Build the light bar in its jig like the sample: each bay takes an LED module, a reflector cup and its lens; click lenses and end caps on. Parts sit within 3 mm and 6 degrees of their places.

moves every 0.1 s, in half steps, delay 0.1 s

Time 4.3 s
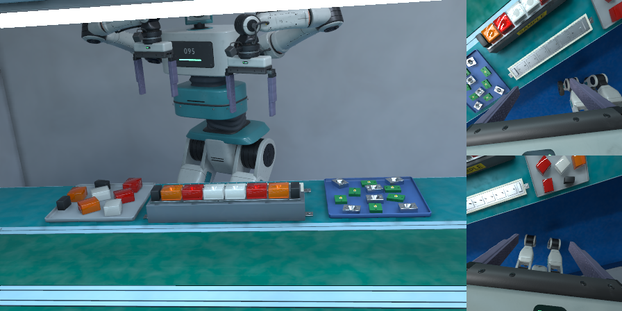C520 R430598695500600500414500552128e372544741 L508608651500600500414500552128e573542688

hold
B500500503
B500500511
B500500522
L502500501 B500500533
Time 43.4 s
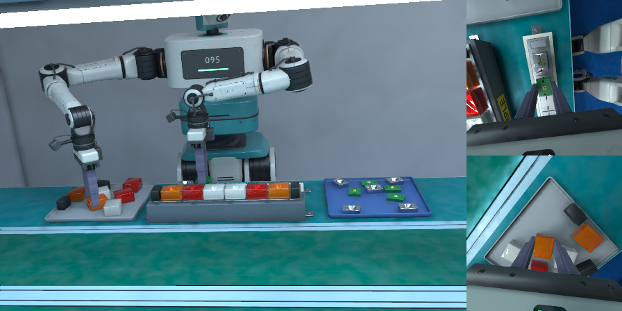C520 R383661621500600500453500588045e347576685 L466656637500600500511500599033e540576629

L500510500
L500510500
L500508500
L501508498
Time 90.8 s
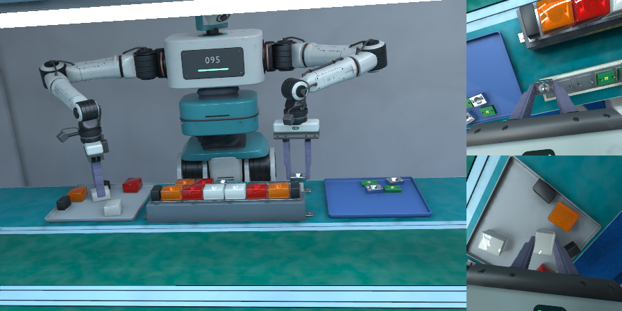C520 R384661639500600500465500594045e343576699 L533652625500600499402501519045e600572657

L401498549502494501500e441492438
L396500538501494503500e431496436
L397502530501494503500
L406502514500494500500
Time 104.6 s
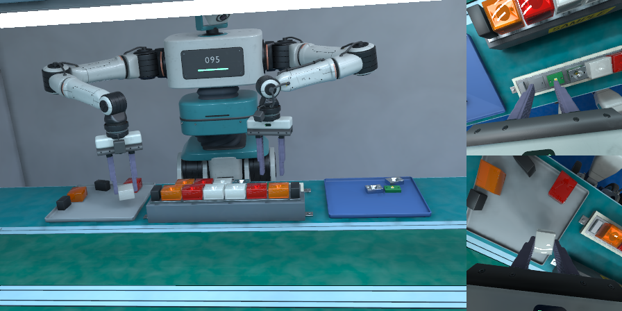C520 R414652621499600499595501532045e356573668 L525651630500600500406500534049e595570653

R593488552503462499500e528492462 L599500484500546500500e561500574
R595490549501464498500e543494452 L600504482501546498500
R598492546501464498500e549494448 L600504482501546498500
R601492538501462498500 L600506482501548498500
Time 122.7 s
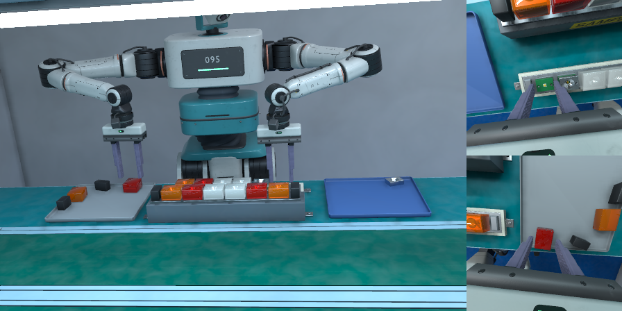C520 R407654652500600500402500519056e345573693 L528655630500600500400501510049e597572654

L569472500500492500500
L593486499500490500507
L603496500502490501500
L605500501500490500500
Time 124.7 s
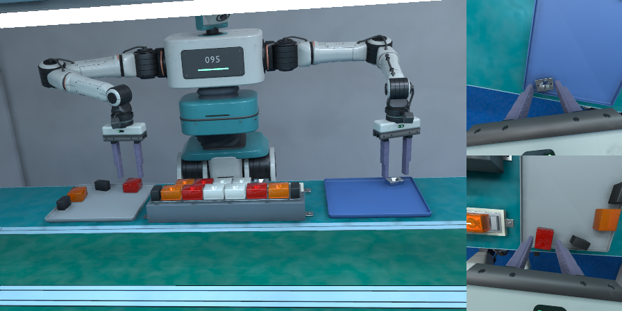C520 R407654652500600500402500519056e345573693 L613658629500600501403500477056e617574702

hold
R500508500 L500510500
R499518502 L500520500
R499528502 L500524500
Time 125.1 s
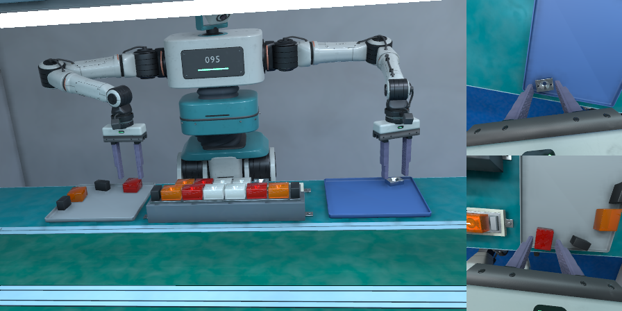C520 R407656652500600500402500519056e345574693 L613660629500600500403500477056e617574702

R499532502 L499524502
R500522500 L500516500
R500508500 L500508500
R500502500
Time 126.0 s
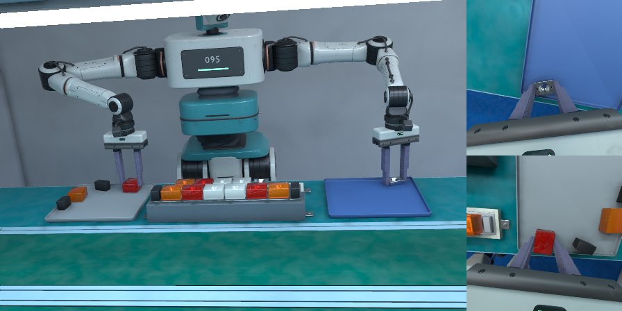C520 R407661652500600500402500519045e345575692 L613664630500600501403500477045e617575701

R500500500500500500490 L500500500500500500490
R500500500500500500490 L500500500500500500490
R500500500500500500490 L500500500500500500490
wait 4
L500480500
L496462500
L472460500500504500500
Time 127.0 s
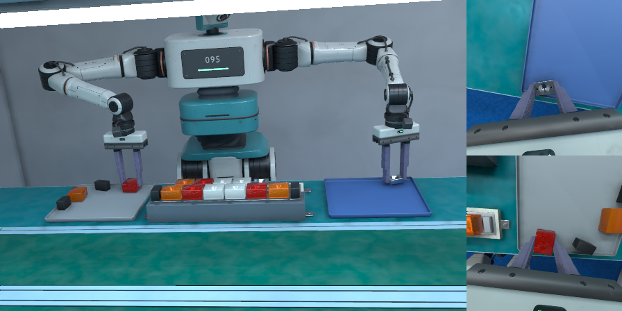C520 R406661652500600500402500519045e345575692 L612660630500600500403500477045e617574702

L444468499500508500500
L421476499500510500500
L406482499500510500500
L400488501502510501500
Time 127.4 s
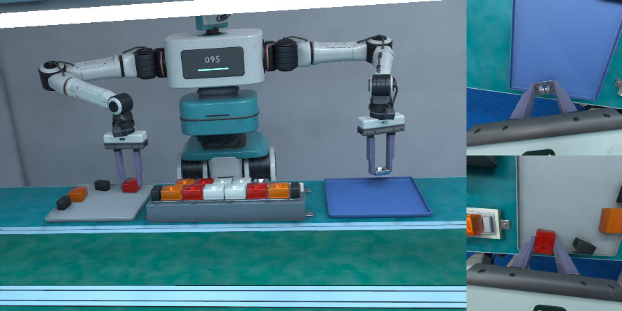C520 R406661652500600500402500519045e345575692 L596654629501600500401501484045e617574700

L400492501501510503500
L399492500501510503500
L399494500499510502500
L399494500499510502500
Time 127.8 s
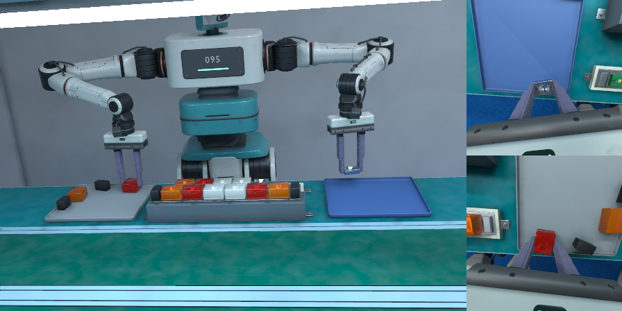C520 R407661652500600500402500519045e345575692 L576653630501600500400501491045e616575694

L399496500501510503500e484498433
L399498500502510501500e478494425
L399498500500510500500
L399500500499510502500
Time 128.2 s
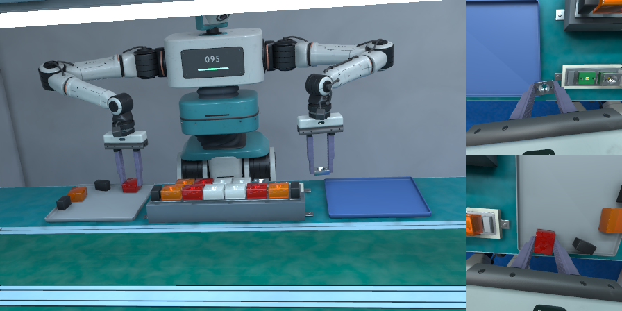C520 R407661652500600500402500519045e345575692 L551652630501600500400501499045e610575674

L401502499499510502500
L411504501499510502500
L424506502499510502500e454500438
L444510501501510503500
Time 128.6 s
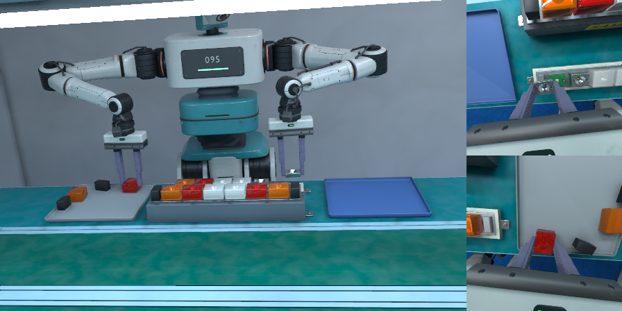C520 R406661652500600500402500519045e345575692 L531653630501600500400501507045e600576658

L461512500502508501500
L478508500
L494502500
hold
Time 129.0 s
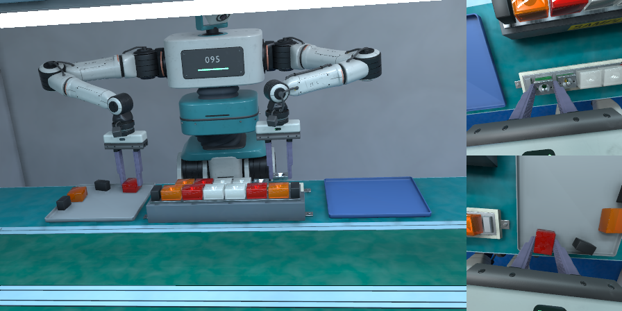C520 R406661652500600500402500519045e345575692 L526654630501600501401501510045e596576653

hold
hold
L500504500
L500510500
L500512500
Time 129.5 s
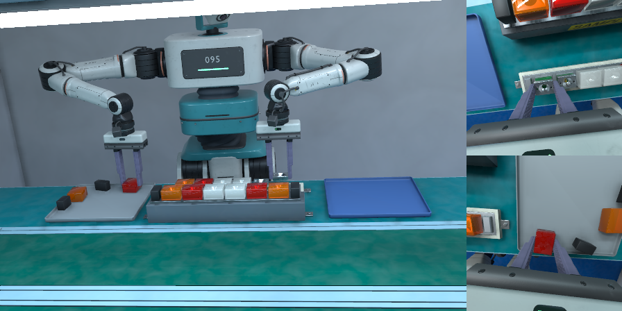C520 R406661652500600500402500519045e345575692 L526655630501600501401500510045e596577653

L501510498
L501510498
L500510500
L500510500
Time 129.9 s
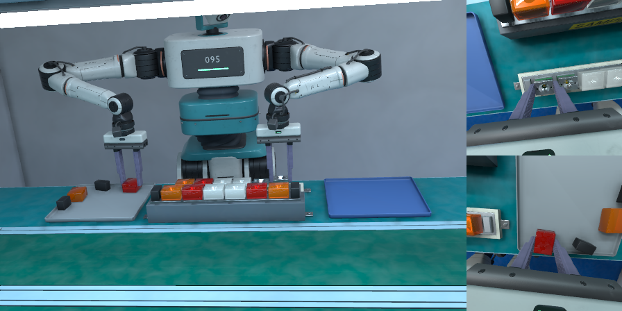C520 R406661652500600500402500519045e345575692 L526657630500600501401500511045e596578653

L500512500
L500508500
L500504500500500500510
L500502500500500500504
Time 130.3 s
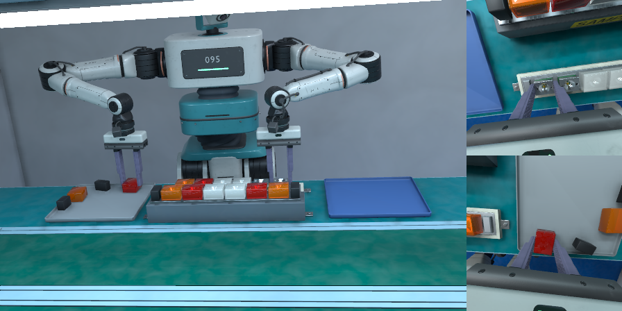C520 R406661652500600500402500519045e345575692 L526659630501600501401501510045e596579653

hold
hold
hold
hold
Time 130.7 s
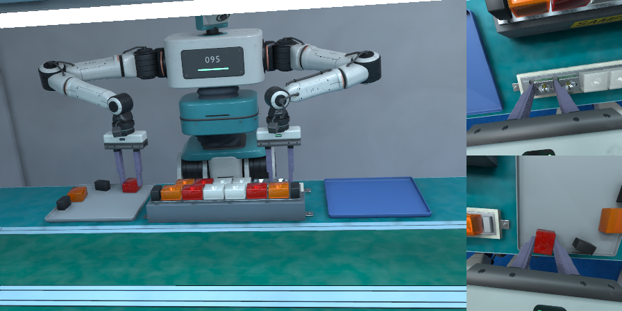C520 R406661652500600500402500519045e345575692 L526660630501600501401501510049e596579653

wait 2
R500480500 L500480500
R504462500500502500500 L504460500
R526458495500512500500 L524452499
R551464490502526501500 L547454495
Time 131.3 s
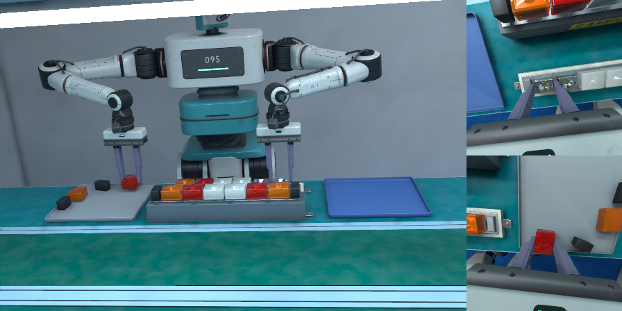C520 R408656652500600500402500521045e345573690 L527654630501600500401501510049e598576655

R575470485502534501500 L572458492
R588478484500536500500e552484398 L588462490500500500521
R595484482498536499500e560484399 L596466491
R598486481499536497500e570490405 L596468491e541490575
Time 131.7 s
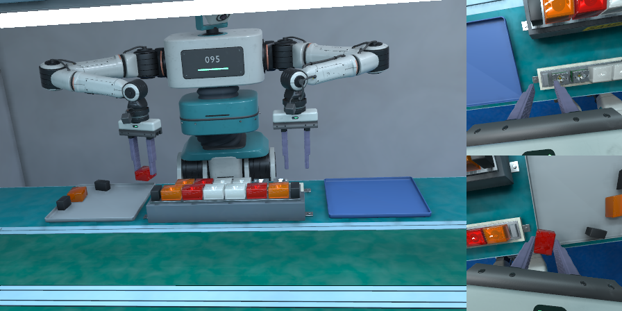C520 R425650649499600500411499545045e356570668 L544644628500600500401500511049e608573670

R598486481501536498500e579494411 L596470491
R595490482501538498500e586494420 L597470489
R595494482499538497500 L599474490
R598492481499536497500 L597474489
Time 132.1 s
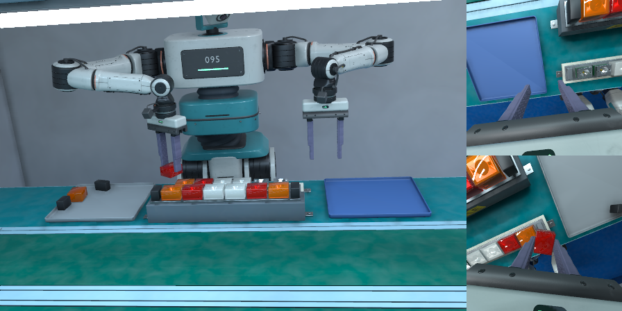C520 R446647645499600500427499568045e375569650 L565638626500600500401500511070e614572685

R598494481498536499500 L589480493
R596496480498538499500 L576486494
R596496480499538497500 L558496495
R595498482499536497500 L541504495
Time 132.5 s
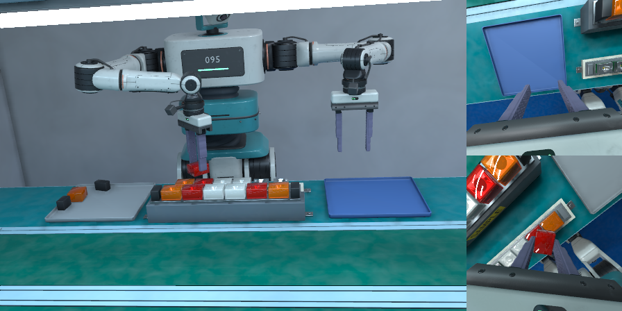C520 R465646641499600500446499584045e391569641 L582634624500600500401500511070e616572691

R598500481499536497500 L520504497
R599500479499536497500e594500486
R596502480498536499500e595496493 L500500500
R594506480498538499500
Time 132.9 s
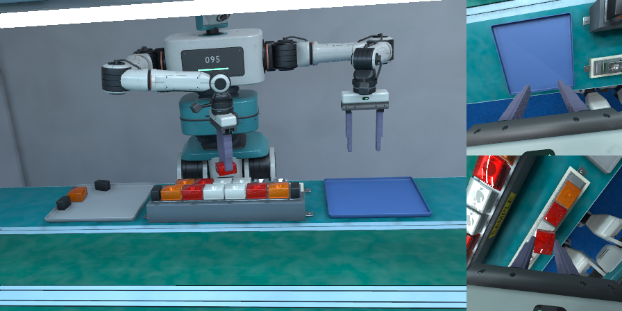C520 R487646637499600501472499596045e413570636 L587634624500600500401500511070e616572693

R585508480499538497500
R571510483499536497500
R550516488498530499500
R533518492498522499500
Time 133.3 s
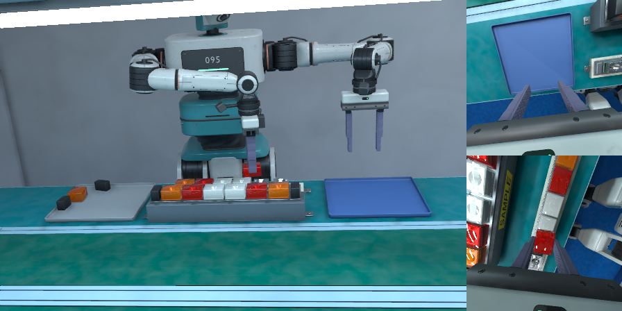C520 R508648633499600501503499600045e435572637 L587634624501600500401501511070e616573693

R516512493499512497500
hold
R499500497498500499500
hold
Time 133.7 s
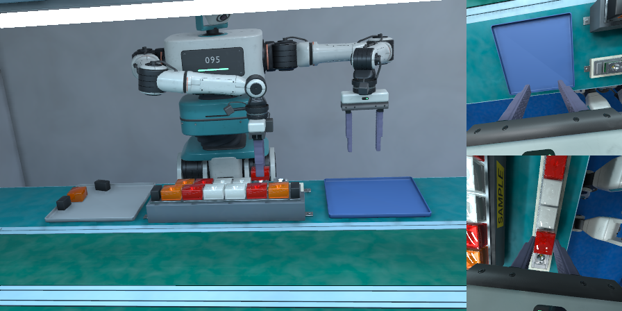C520 R511650632500600500511499599045e436573638 L587634624500600500401500511070e616573693

R500502500
R500508500
R502518501
R502526501
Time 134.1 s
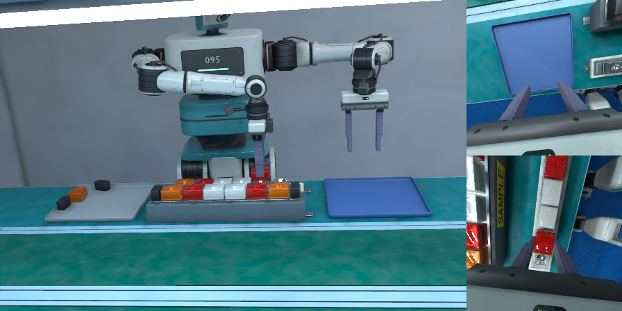C520 R511651632500600500511500599045e437574638 L587634624500600500401500511070e616573693

R500530500
R501526498
R500522500
R500518500
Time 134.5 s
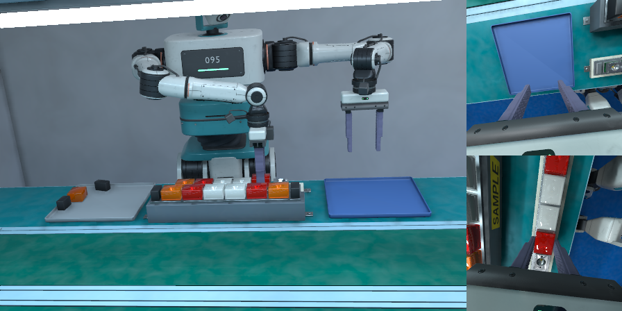C520 R511657632500600500511500599045e437577638 L587634624500600500401500511070e616573693

R500516500
R500516500
R500520500
R500522500
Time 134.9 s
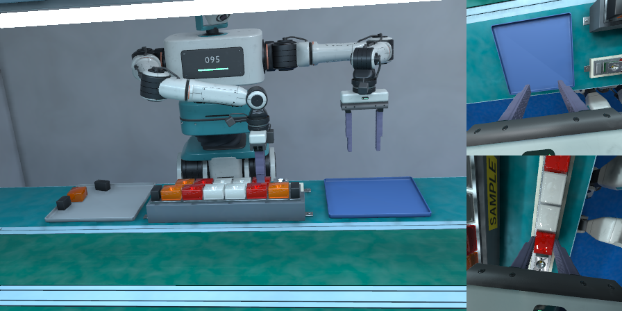C520 R511659632500600500511500599045e438578638 L587634624501600500401500511070e616573693

R500518500
R500512500
R500506500500500500510
R500504500500500500508
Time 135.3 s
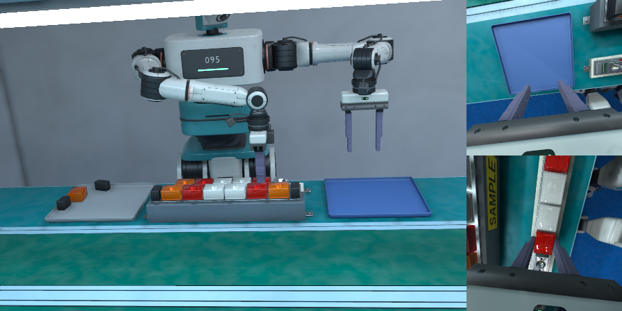C520 R511659632500600500511500599045e438578638 L587635624500600500401500511070e616573693

hold
hold
hold
hold
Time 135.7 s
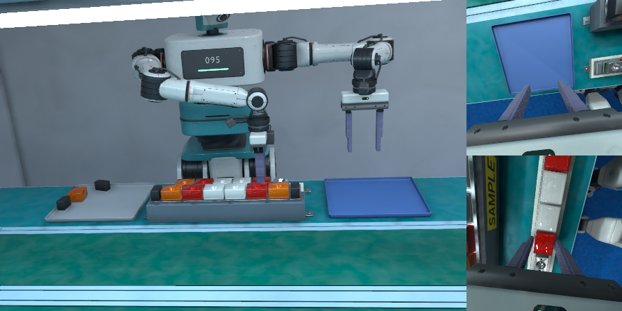C520 R511660632500600500511500599053e438578638 L587634624500600500401500510070e616573693

hold
hold
R500480500
R494462500500502500500
R470464501500512500500
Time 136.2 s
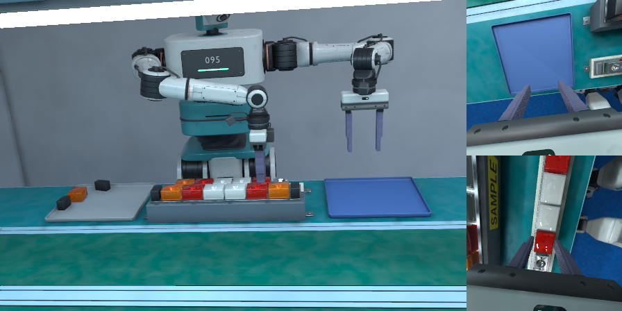C520 R511655632500600500511500599053e437576638 L587634624500600500401500511070e616573693

R438478503500522500500
R414486504500526500500
R403492506502528501503
R399494505502528501500
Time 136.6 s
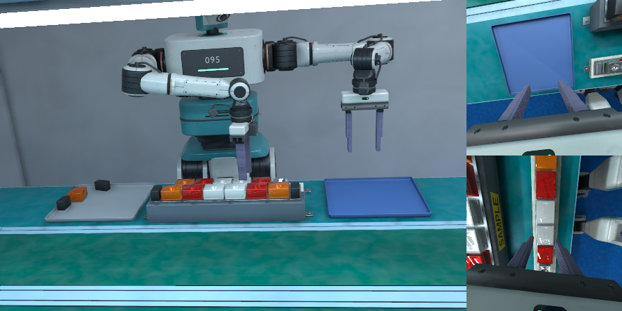C520 R494652633500600499530501595053e419572636 L587634624500600500401500511070e616573693

R396496506502530501500
R394498507502530501500
R395500505501528503500
R396500506501528503500
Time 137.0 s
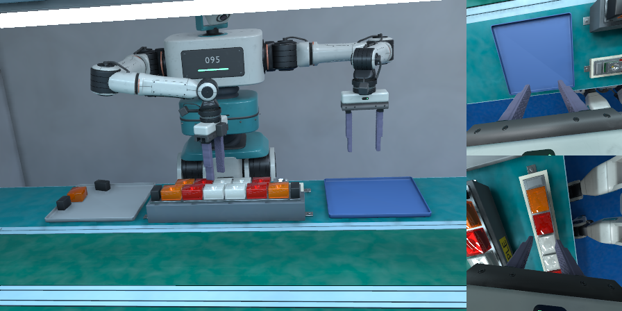C520 R470651634501600499550500587056e396571639 L587634624500600500401500511070e616573693

R396500506502530501500
R396500506502530501500
R396500506501530503500
R398500507501528503500
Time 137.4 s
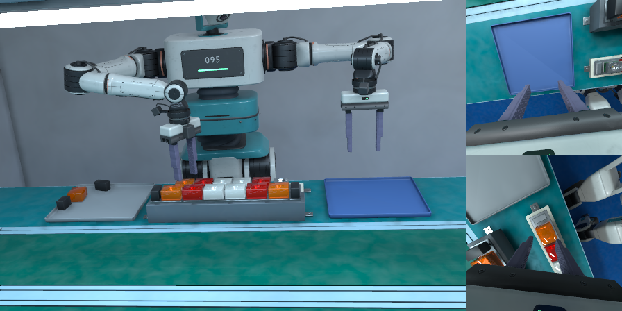C520 R447651636501600500569500573056e374571650 L587634624500600500401500511070e616573693

R396502506502528501500e418496571
R396502506502528501500e421494578
R398500507499528502500e434498579
R399500505499530502500
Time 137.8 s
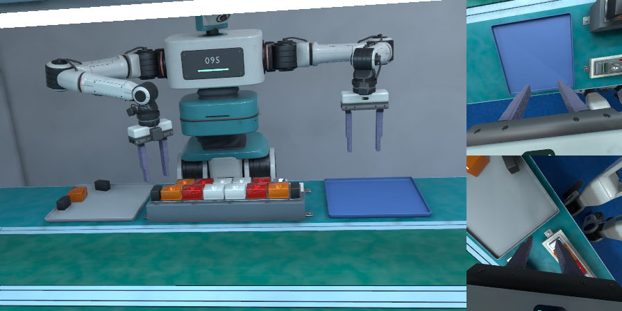C520 R425651637501600500583500556056e357570668 L587634624500600500401500511070e616573693

R396502506501530503500
R396504506502528501500
R396502506502528501500
R396502506501530503500
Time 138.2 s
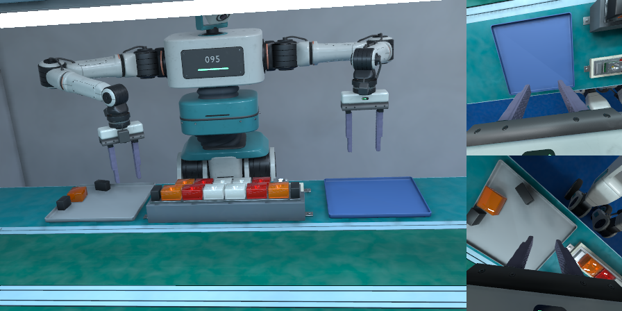C520 R401651639501600500593499536056e346572689 L587635624500600500401500511070e616572693

R398504507499528502500
R399504505499528502500
R399504505499530502500
R410506505499530502500
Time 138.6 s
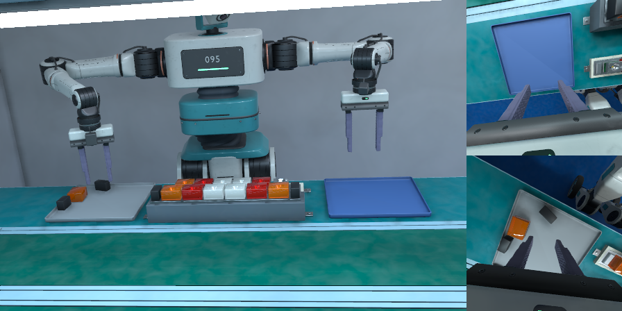C520 R379652640500600500599500514056e342574705 L587634624500600500401500511070e616572693

R423508504502528501500
R441510502502522501500
R461510501499518502500
R480506501
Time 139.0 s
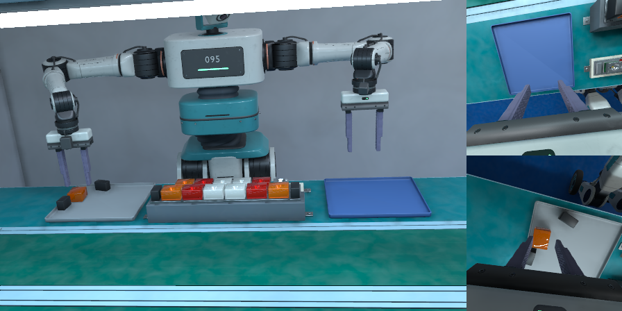C520 R366654641501600500600499497056e342574710 L587634624500600500401500510070e616572693

R493502501
hold
hold
R501510498
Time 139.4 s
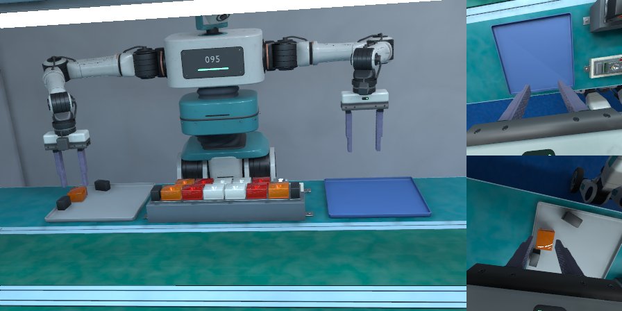C520 R364654641500600500600500495056e342574712 L587634624500600500401500511070e616572693

R501520496
R501528496
R501530498
R500522500
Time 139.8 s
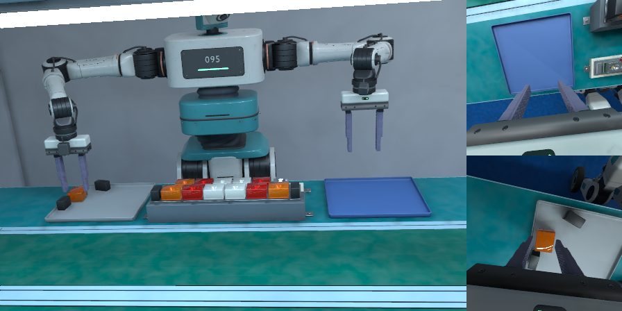C520 R365660640500600500600500495056e342575710 L587634624500600500401500511070e616572693

R500510500
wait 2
R500500500500500500460
R500500500500500500460
R500500500500500500460
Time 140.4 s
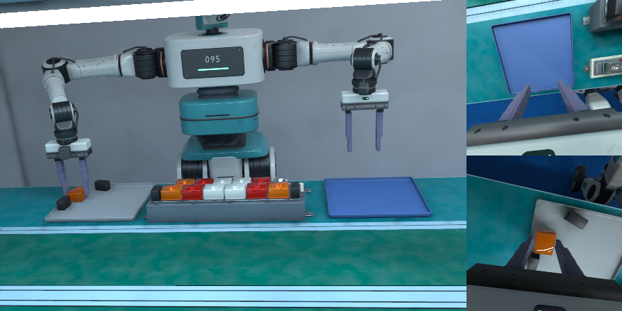C520 R365661640500600500600500495056e342575709 L587634624500600500401500511070e616572693

hold
R500500500500500500460
R500500500500500500490
R500500500500500500490
R500500500500500500490
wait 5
R500478500
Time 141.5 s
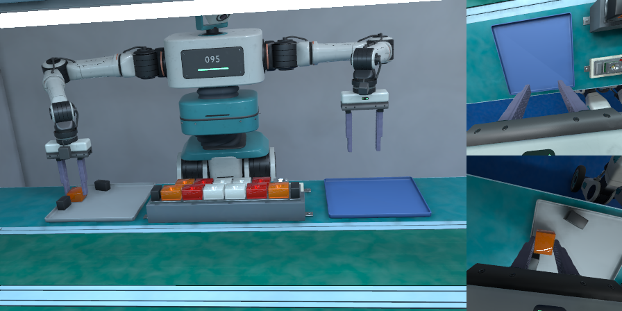C520 R365661640500600500600500495045e342575709 L587634624500600500401500511070e616572693

R504458500
R522454498500494500500
R543460494500486500500
R572470488502480501500
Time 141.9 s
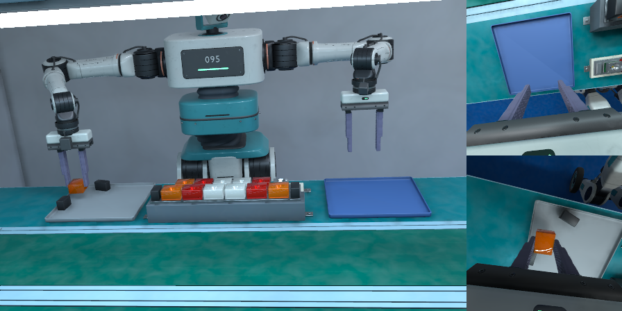C520 R369652640500600500600500500045e342574709 L587634624500600500401500511070e616572693

R596482487500476500500e507490440 Le500502500
R605490486501474498500e510488433
R605490486501474498500e518486423
R604492488501474498500
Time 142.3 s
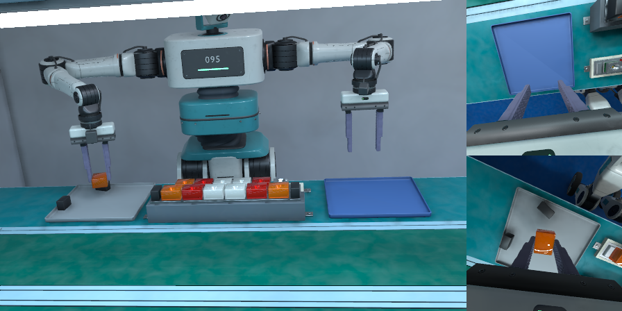C520 R389649637500600500599500517045e343572698 L587635624501600500401500511070e616573693

R605492486500474500500
R605494486501474498500
R605496486501474498500
R605496486499474497500
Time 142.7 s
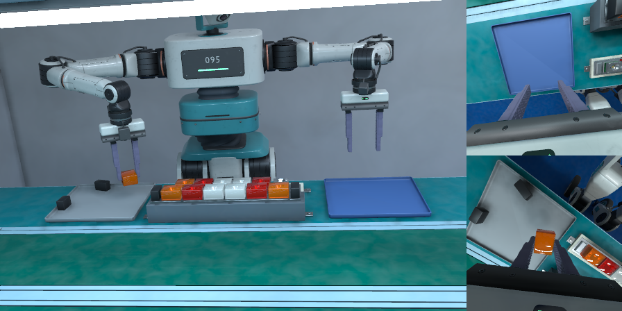C520 R415648633499600501592500539045e353570674 L587634624501600500401501511070e616573693

R605496486498474499500e559488418
R605496486498474499500e569486420
R605496486501474498500
R605498486501474498500
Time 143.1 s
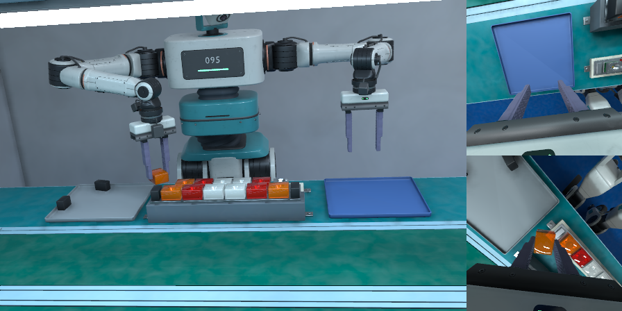C520 R438647630499600500582500557045e369568655 L587634624501600500401501511070e616573693

R605498486499474497500
R605498486499474497500
R605498486498474499500
R605500486498474499500
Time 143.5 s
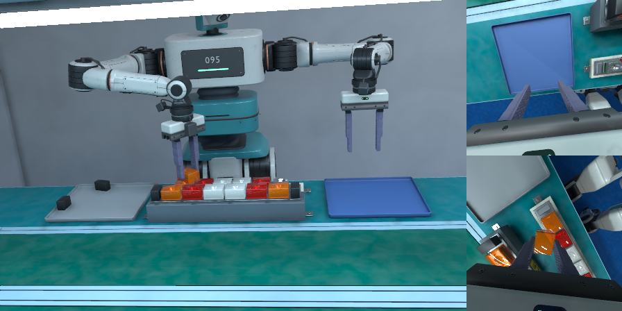C520 R462646627499600500569500572045e389568642 L587634624501600500401501511070e616573693

R603502485501474498500
R603502485501474498500e598500477
R603502485498474499500
R591504487496474499500
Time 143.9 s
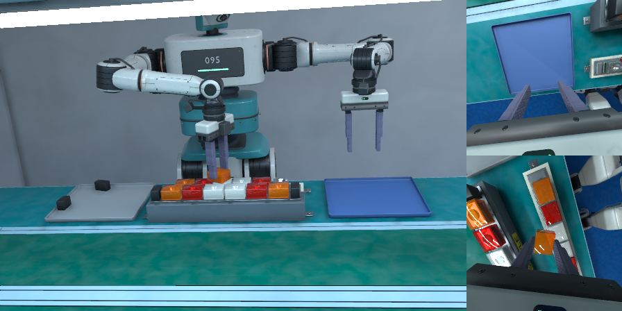C520 R482647624499600501555500583045e406569637 L587635624501600500401501511070e616573693

R578506488499474497500
R558510489499478497500
R540510492498484499500
R519506497498492499500
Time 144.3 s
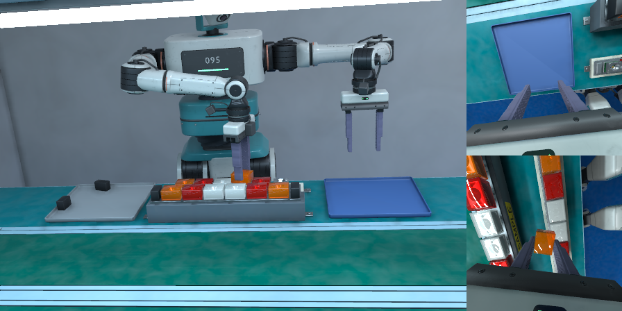C520 R498649622500600500540500592045e424571636 L587635624501600500401501511070e616573693

R504502500
hold
hold
B499500501
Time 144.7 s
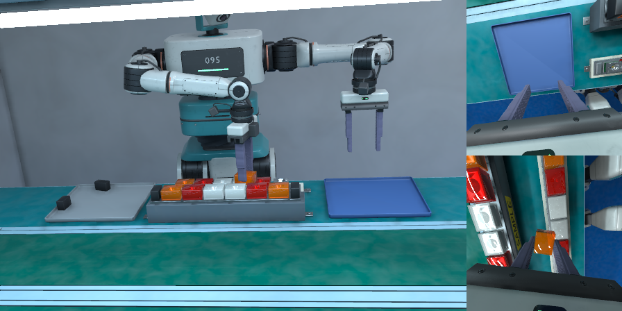C520 R499649622500600500538500593045e426572636 L587634624500600500401500511070e616573693

R500500500 B499500510
B500500527
R503500499500498500500 L502500501 B501500544
L504502501 B500500556
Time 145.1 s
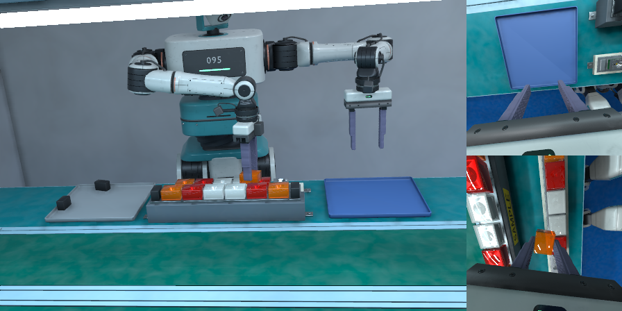C520 R507649623500600500530500595045e433572632 L595634632501600500400501503070e618573703

R502500501 B500500560
R501500503 B500500557
B500500547
B500500532
